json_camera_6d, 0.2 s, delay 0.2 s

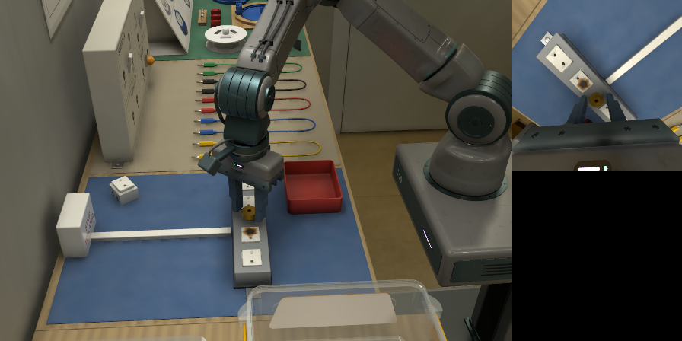R -12 65 1022, 1 80 60, -83 -33 45, 36. Base. Camera 718, -1 -80 -60
{"arm": {"position": [-0.012, 0.065, 1.022], "rotation": [-0.557, 0.505, -0.659, -0.830, -0.327, 0.452], "gripper": 0.036}, "base": [0.000, 0.000, 0.000]}

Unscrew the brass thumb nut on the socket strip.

{"arm": {"position": [-0.011, 0.064, 1.021], "rotation": [-0.641, 0.463, -0.612, -0.767, -0.373, 0.522], "gripper": 0.037}, "base": [0.000, 0.000, 0.000]}
